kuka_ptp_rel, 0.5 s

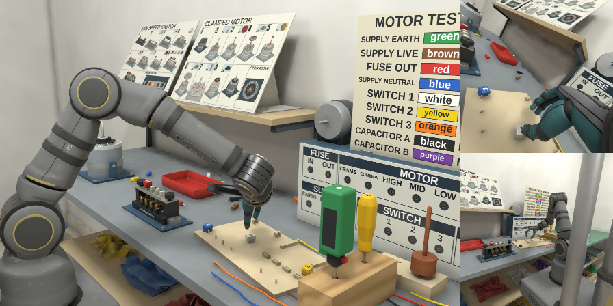R joints 13 24 -26 103 71 68 -102, 491 -110 66, 10 31 -95, 83 49 25, 28, tips 13 19 105, 20 59 105, 6 60 105. Torso joints 413. Base. Camera -135 -810 442, 61 76 -23, 78 -63 0

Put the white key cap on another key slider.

PTP_REL {A1 -2.06, A2 7.16, A3 1.89, A4 -14.91, A5 -16.49, A6 9.46, A7 -10.24}
GRIP(25.8)
SET_thumb({thumb_x 0.1, thumb_y 1.4, thumb_z 0.0})
SET_index({index_x 0.0, index_y -1.2, index_z 0.0})
SET_middle({middle_x 0.0, middle_y -1.1, middle_z 0.0})
